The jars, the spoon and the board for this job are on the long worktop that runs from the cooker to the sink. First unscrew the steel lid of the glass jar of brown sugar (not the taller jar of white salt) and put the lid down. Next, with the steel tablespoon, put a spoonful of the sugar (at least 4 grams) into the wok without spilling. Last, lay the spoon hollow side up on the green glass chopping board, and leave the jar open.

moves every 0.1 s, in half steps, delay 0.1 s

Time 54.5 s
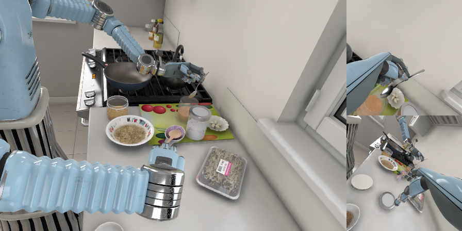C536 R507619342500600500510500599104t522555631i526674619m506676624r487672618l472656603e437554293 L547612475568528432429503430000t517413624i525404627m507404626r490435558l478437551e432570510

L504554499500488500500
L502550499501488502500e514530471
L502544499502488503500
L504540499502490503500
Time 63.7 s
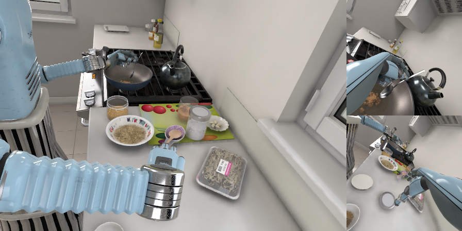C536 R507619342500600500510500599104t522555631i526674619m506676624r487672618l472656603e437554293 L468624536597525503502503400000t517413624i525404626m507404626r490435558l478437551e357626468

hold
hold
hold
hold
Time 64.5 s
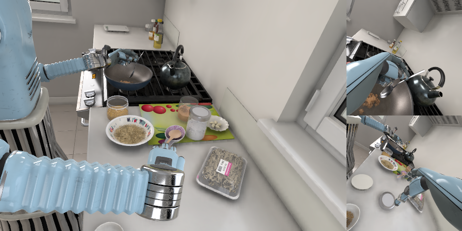C536 R507619342500600500510500599104t522555631i526674619m506676624r487672618l472656603e437554293 L471621535595532502501504400000t517413624i525404626m507404626r490435558l478437551e359625476

L547456470504510544500
L552466456506514544500
L557484441508520543500
L557498428510524539500
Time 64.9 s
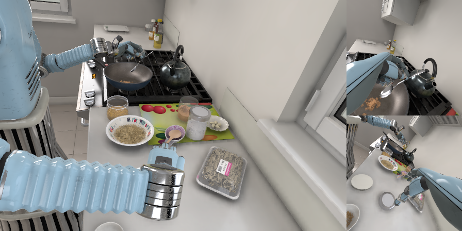C536 R507619342500600500510500599104t522555631i526674619m506676624r487672618l472656603e437554293 L482614525577564496489507401000t517413624i525404626m507404626r490435558l478437551e374621490

L558508423509526538500
L561510419509526538500
L561510416509526538500e589494484
L559512417511526536500e588506448
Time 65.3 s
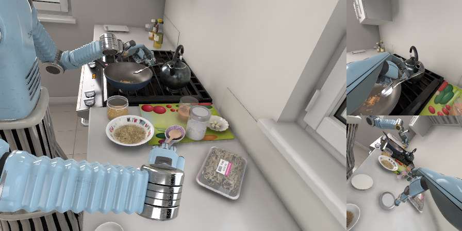C536 R507619342500600500510500599104t522555631i526674619m506676624r487672618l472656603e437554293 L494617507554583489468508406000t517413624i525404626m507404626r490435558l478437551e392619491

L556522420511528534500e575512429
L550534421511528529500e557512424
L541548425512528524500e531508447
L536560429513528518500
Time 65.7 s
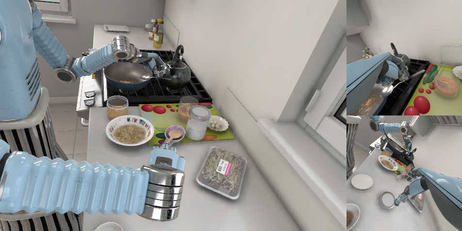C536 R507619342500600500510500599104t522555631i526674619m506676624r487672618l472656603e437554293 L504623491533594487450506414000t517413624i525404626m507404626r490435558l478437551e405621477

L533566431511530516500
L528570432510530515500
L524572437511528512500
L520570447511524512500
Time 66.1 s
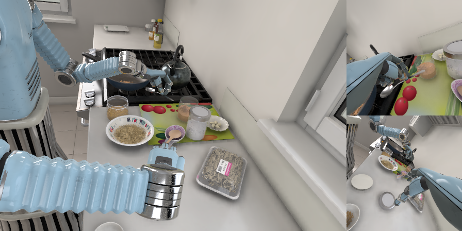C536 R507619342500600500510500599104t522555631i526674619m506676624r487672618l472656603e437554293 L510638476518598491431506428000t517413624i525404626m507404626r490435558l478437551e407621474

L509568464508520509500
L501566480506518505500
L496558491503512505500
L495546496502508503500
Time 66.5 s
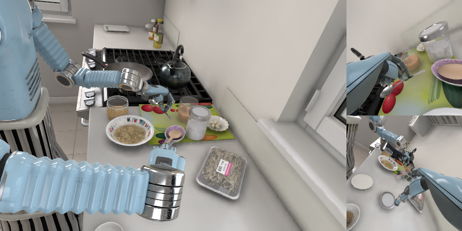C536 R507619342500600500510500599104t522555631i526674619m506676624r487672618l472656603e437554293 L512653469510599496421505439000t517413624i525404626m507404626r490435558l478437551e406622474

L496534498
L498522501501502502500
L498510501
L498506501
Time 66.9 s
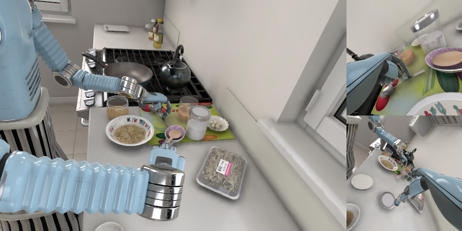C536 R507619342500600500510500599104t522555631i526674619m506676624r487672618l472656603e437554293 L511660469508600497419505441000t517413624i525404626m507404626r490435558l478437551e405622474

hold
hold
hold
Lt501495498i499504499m500504499r500500501l501501500
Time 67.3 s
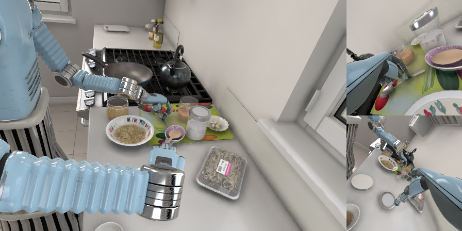C536 R507619342500600500510500599104t522555631i526674619m506676624r487672618l472656603e437554293 L511661469508600497419505441000t517413624i525404626m507404626r490435558l478437551e404622474

Lt500503501i500497500m500497500r500501506l502502504
Lt500514503i501489501m500489501r501502511l502502508
Li501489501r500501507l501501509
Lt500513502i501490501m500490501l501500506
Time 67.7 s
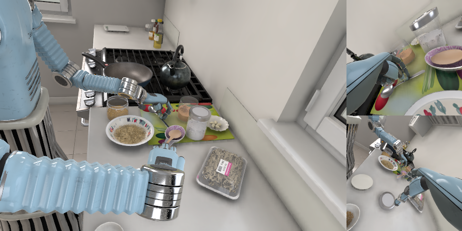C536 R507619342500600500510500599104t522555631i526674619m506676624r487672618l472656603e437554293 L511660469508600497419505441011t517423626i526396627m507395627r491437567l479440559e404622474

Lt499512501m500495500r500500503l501500503
Lt499505501i500497500m500497500l501500502
Lt500503501r500500503l501500502
Lt500499500r500500503
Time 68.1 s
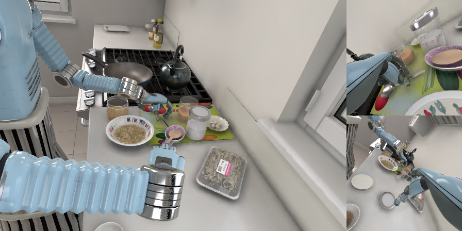C536 R507619342500600500510500599104t522555631i526674619m506676624r487672618l472656603e437554293 L511660469508600497419505441025t516432628i526390628m507390627r491437570l479440562e404622474

Lt500500499
Lt500503499
Lt500497498
Lt500498499
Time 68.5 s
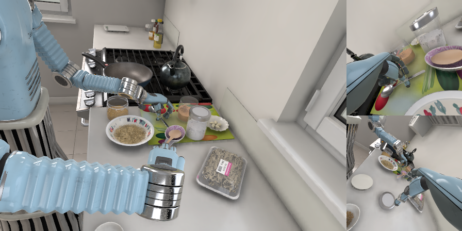C536 R507619342500600500510500599104t522555631i526674619m506676624r487672618l472656603e437554293 L511660469508600497419505441027t516434627i526390628m507390627r491437572l479440563e404622474

hold
L500496500
L500492500
L498484501
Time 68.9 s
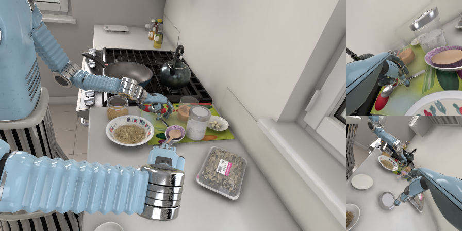C536 R507619342500600500510500599104t522555631i526674619m506676624r487672618l472656603e437554293 L511660469508600497419505441025t516432626i526390628m507390627r491437572l479440563e405622474

L498474501
L496456501
L489436498
L482422495
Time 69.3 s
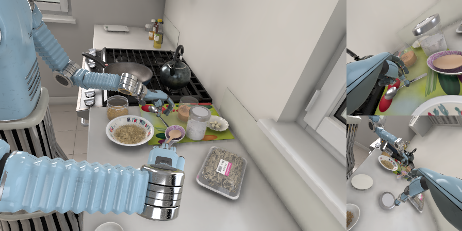C536 R507619342500600500510500599104t522555631i526674619m506676624r487672618l472656603e437554293 L510650469509600497419505441025t516432626i526390628m507390627r491437572l479440563e405622475

L479412495
L479410495
L481412496
L483424497
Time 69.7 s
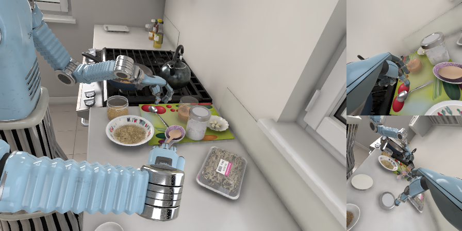C536 R507619342500600500510500599104t522555631i526674619m506676624r487672618l472656603e437554293 L506633468509600497419505441025t516432626i526390628m507390627r491437572l479440563e408620477

L488446496
L493468497
hold
hold
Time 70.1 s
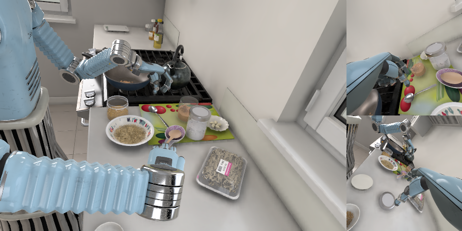C536 R507619342500600500510500599104t522555631i526674619m506676624r487672618l472656603e437554293 L504623467508600497419505441025t516432626i526390628m507390627r491437572l479440563e411618477

hold
hold
hold
hold
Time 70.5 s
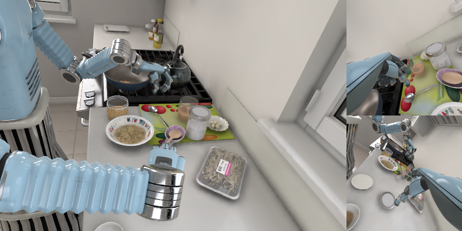C536 R507619342500600500510500599104t522555631i526674619m506676624r487672618l472656603e437554293 L504623467508600497419505441025t516432626i526390628m507390627r491437572l479440563e411618477

hold
L498498501
hold
hold
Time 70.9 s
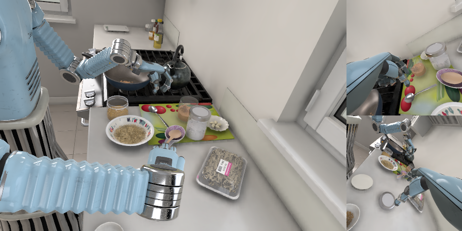C536 R507619342500600500510500599104t522555631i526674619m506676624r487672618l472656603e437554293 L504623467508600497419505441025t516432626i526390628m507390627r491437572l479440563e411618477

hold
hold
L500500500
hold
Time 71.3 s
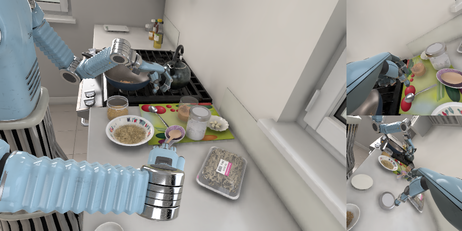C536 R507619342500600500510500599104t522555631i526674619m506676624r487672618l472656603e437554293 L504623467508600497419505441025t516432626i526390628m507390627r491437572l479440563e411618477

hold
hold
hold
hold
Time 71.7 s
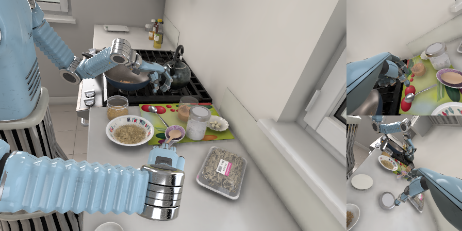C536 R507619342500600500510500599104t522555631i526674619m506676624r487672618l472656603e437554293 L504623467508600497419505441025t516432626i526390628m507390627r491437572l479440563e411618477

done
